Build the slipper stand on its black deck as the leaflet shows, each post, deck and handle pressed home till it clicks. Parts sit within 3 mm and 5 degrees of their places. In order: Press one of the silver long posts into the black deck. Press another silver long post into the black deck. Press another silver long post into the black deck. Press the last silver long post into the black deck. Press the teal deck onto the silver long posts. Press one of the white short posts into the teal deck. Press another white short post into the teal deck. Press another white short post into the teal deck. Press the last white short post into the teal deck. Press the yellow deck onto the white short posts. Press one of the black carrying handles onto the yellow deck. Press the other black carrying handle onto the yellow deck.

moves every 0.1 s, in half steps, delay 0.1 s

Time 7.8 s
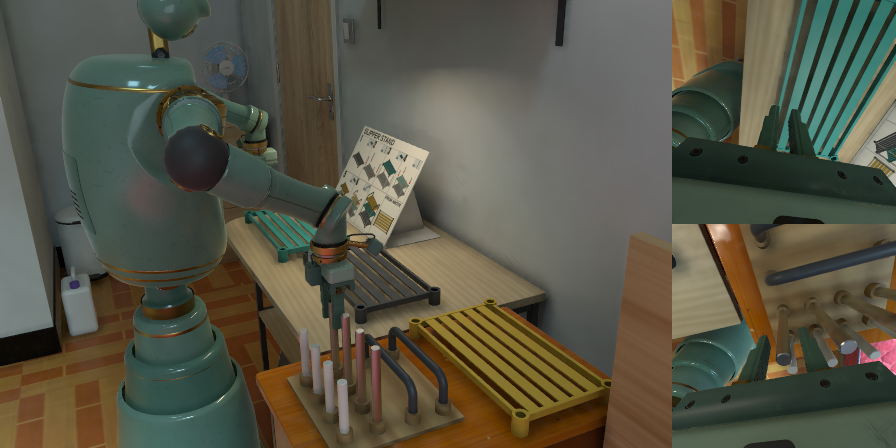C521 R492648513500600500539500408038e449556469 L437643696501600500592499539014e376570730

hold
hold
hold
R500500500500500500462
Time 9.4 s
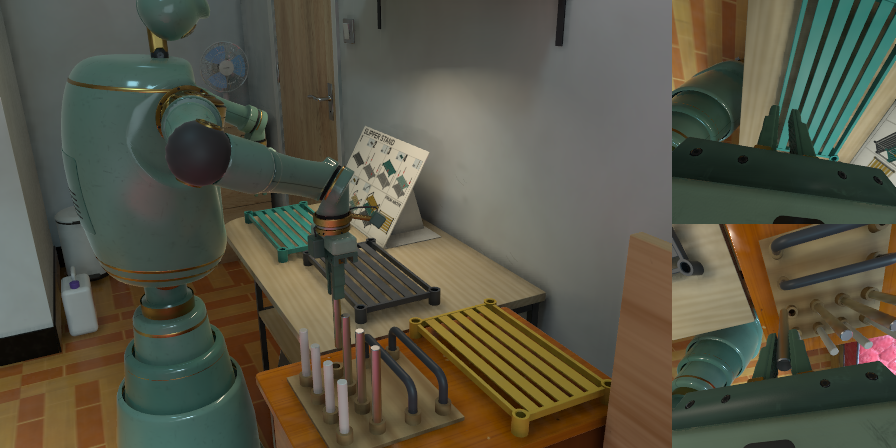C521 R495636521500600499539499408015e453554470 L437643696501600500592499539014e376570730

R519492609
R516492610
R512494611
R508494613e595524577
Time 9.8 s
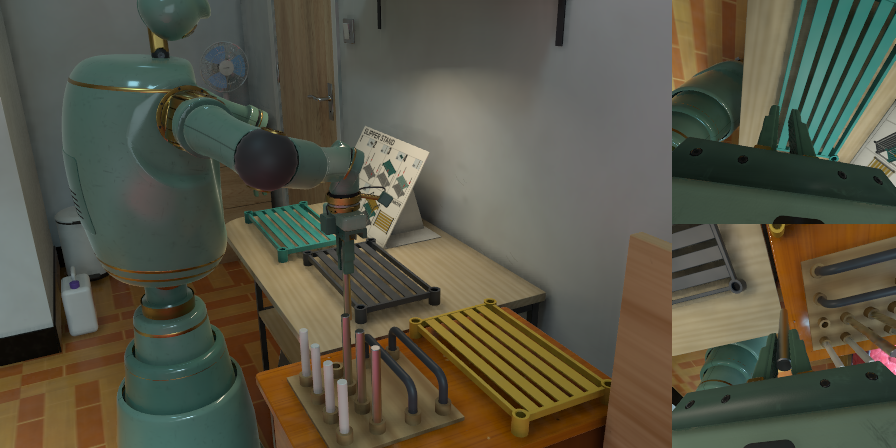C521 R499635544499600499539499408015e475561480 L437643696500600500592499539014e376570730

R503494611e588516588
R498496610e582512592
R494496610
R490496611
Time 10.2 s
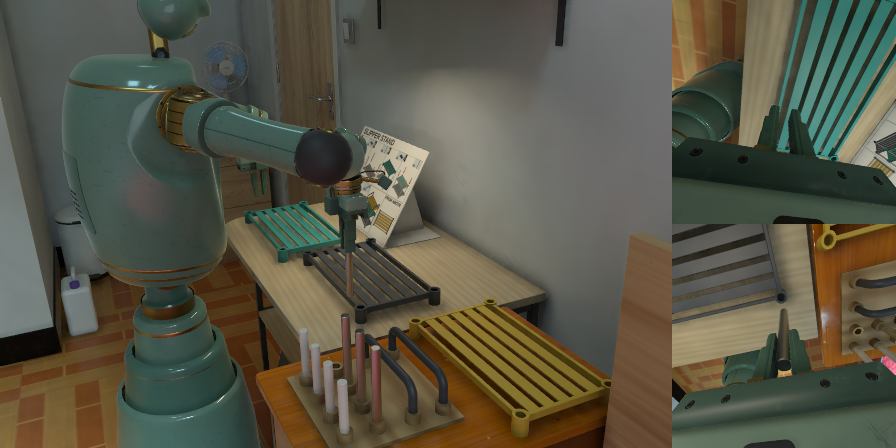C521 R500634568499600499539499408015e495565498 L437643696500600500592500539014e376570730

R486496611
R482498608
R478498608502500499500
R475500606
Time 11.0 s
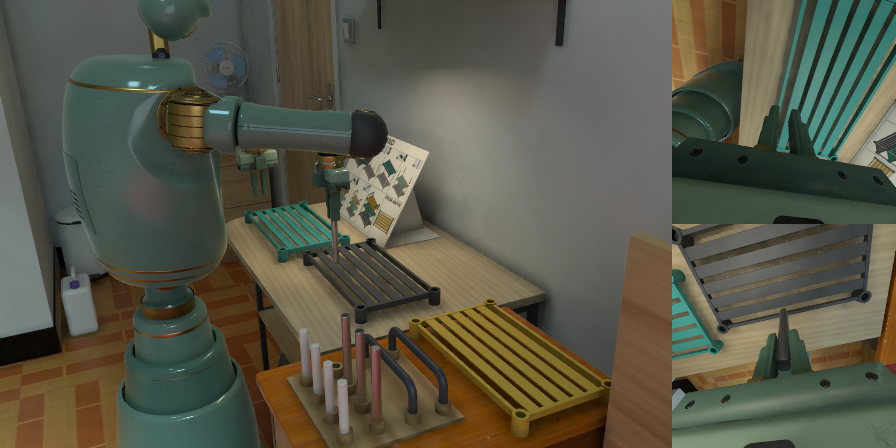C521 R491634616499600498539499408015e510567547 L438643696500600500592500539014e376571730

R454502602
R454504596
R452508586
R457510571e468516571
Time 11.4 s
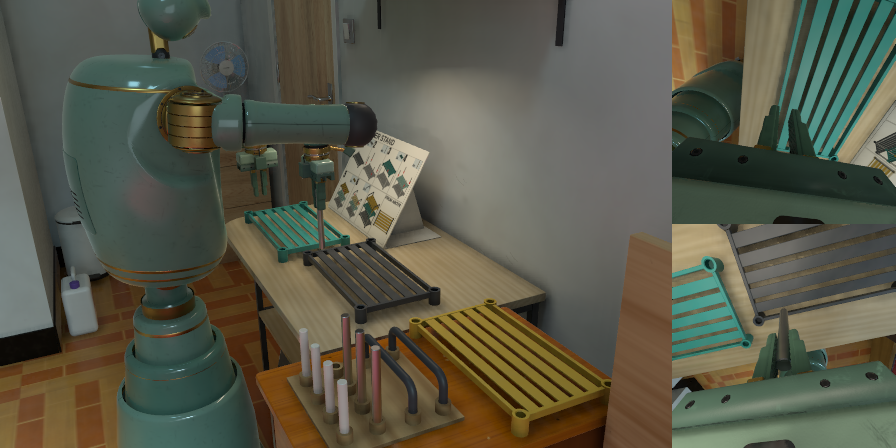C521 R481634637498600498539499408015e506567571 L437643696500600500592500539014e376571730

R466510550e474518549
R479510530
R493508514
hold
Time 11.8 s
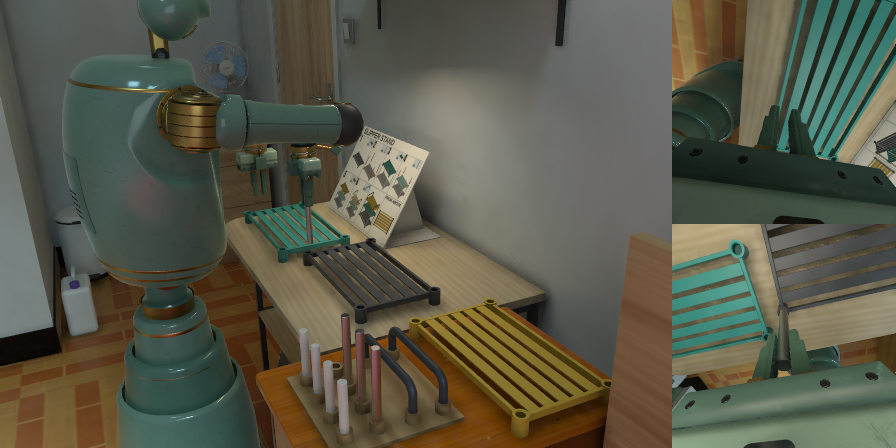C521 R473636649498600499539499408015e500570583 L437643696500600500592500539014e376571730

hold
R499498498
R497500497
R493506492
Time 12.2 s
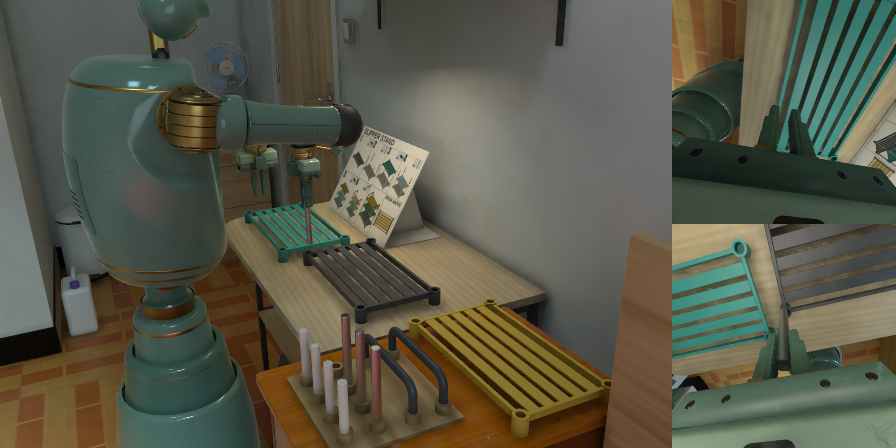C521 R473637650498600499539500408015e500571583 L437643696500600500592500539014e376571730

R489514487503500501500
R492518490
R499518496
R499518498
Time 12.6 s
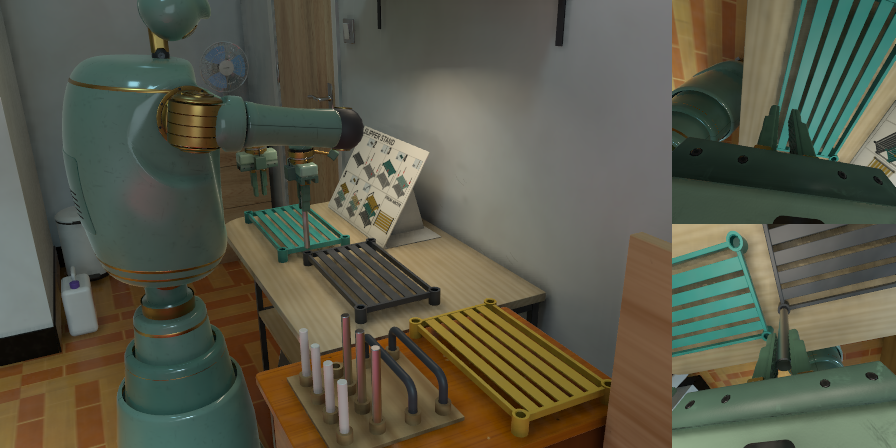C521 R471639648498600500539501408015e500572582 L437643696500600500592500539014e376571730

R500520500
R500520500
R499518498
R499514498
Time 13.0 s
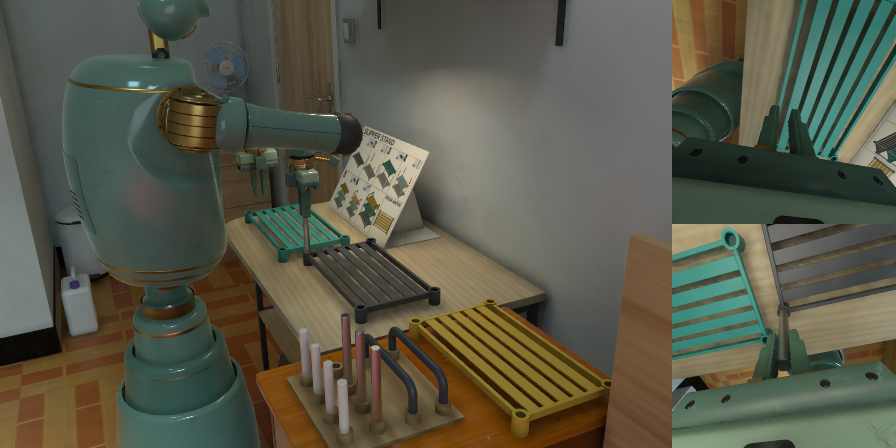C521 R472644648498600500539501408015e500575582 L437643696500600500592500539014e376571730

R500512500
R500508500
R497506499
R499506498
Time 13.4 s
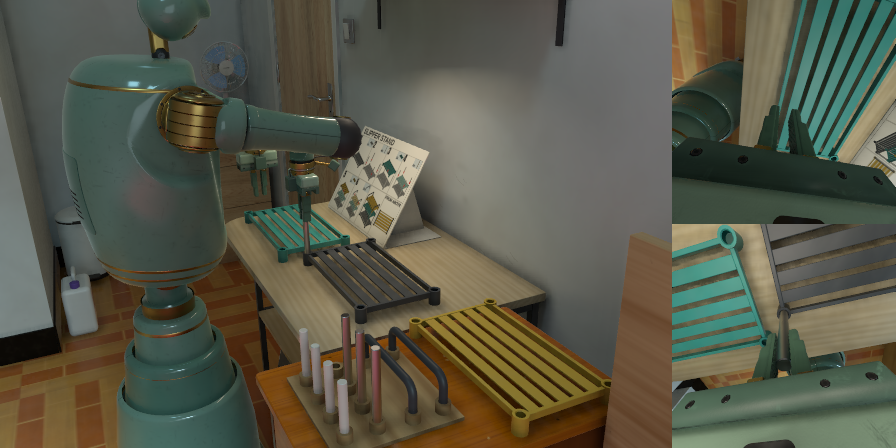C521 R471646648498600500539501408015e499577582 L437643696501600500592499539014e376571730

hold
hold
R500500500
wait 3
R500500500500500500523
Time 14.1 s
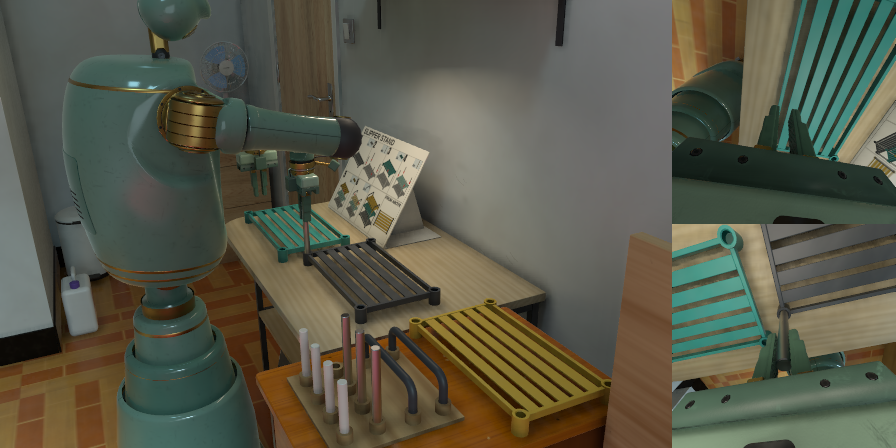C521 R471646648498600500539501408015e499577582 L437643696500600500592500539014e376571730

hold
hold
hold
R499496498
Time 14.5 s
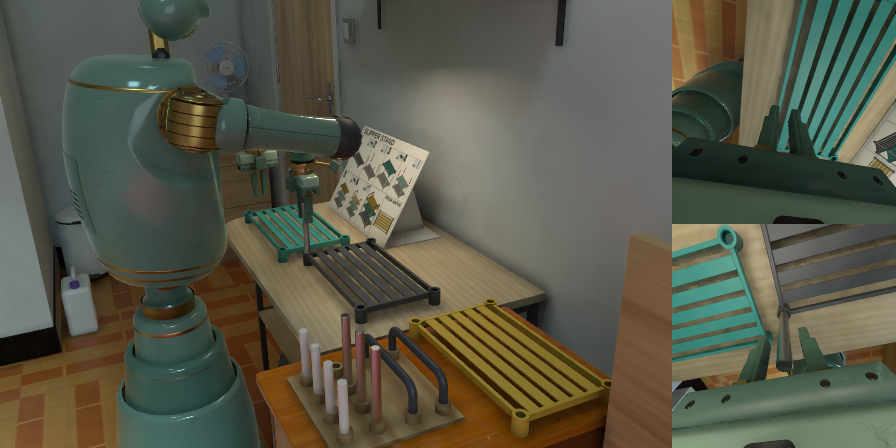C521 R472646648498600500539501408038e499577582 L437643696500600500592500539014e376571730

R499486498
R498470501
R498446501
R499428498
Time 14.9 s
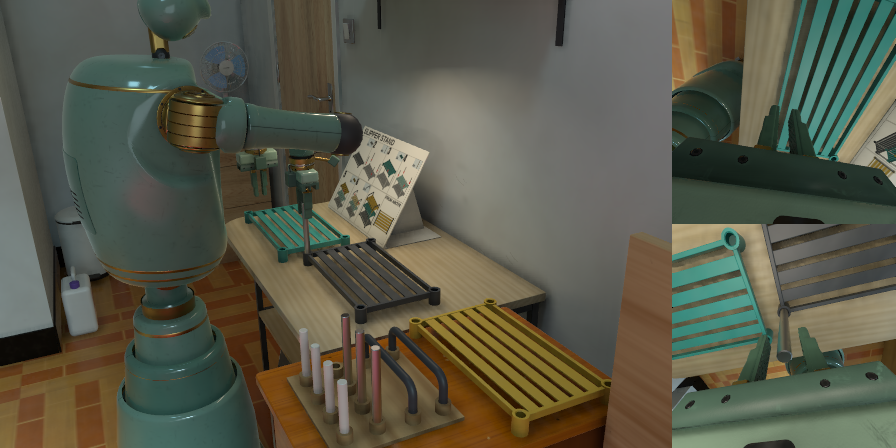C521 R471642648498600500539501408038e500575582 L437643696500600500592500539014e376571730

R521430481
R544442459499500498500
R563458436501500497500
R569470423501500497500
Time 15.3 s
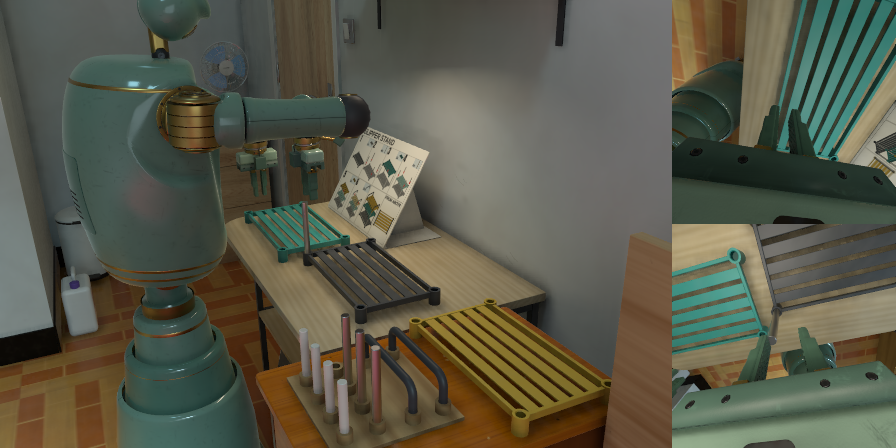C521 R478628642499600501539501408038e504564577 L437643696501600500592500539014e376571730

R568480415e526492404
R564484412499500496500e520498399
R564488406
R561490403500500496500
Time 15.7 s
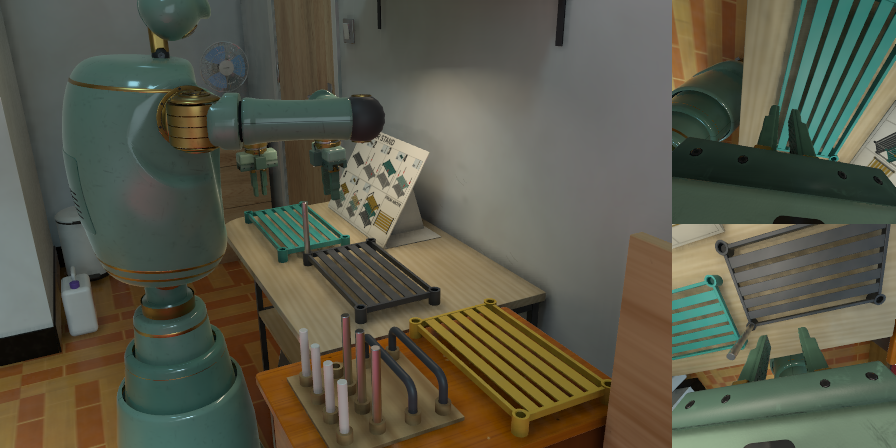C521 R492624624501600502539501408038e510562556 L437643696500600500592500539014e376570730

R554492401500500496500
R548492399500500496500
R542494400
R538496395499500496500
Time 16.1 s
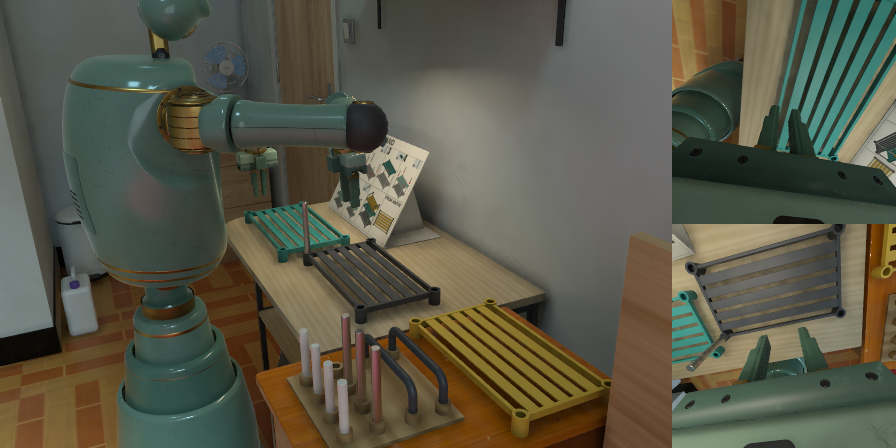C521 R504622603504600504539502408038e510561532 L437643696501600500592499539014e376571730

R535496392500500496500
R529498389500500496500
R521500391500500496500
R517500390500500496500
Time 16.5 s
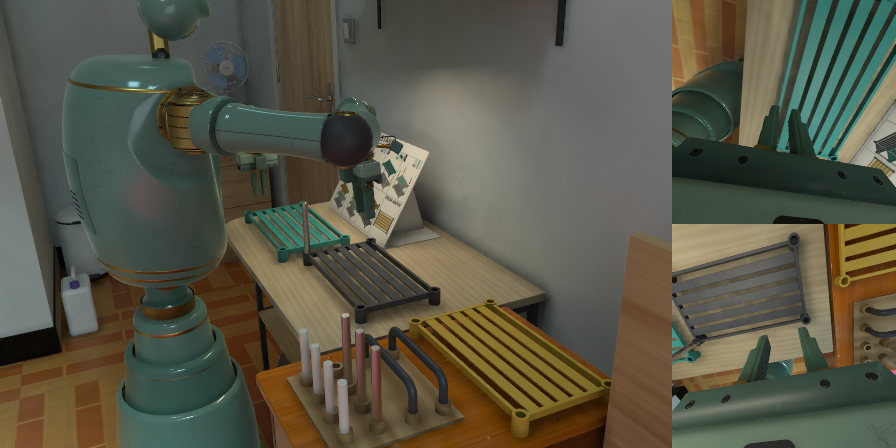C521 R511621580508600505540501408038e502561509 L437643696501600500592500539014e376571730

R512500388500500496500
R507502387
R501504388499500496500
R496502392500500496500
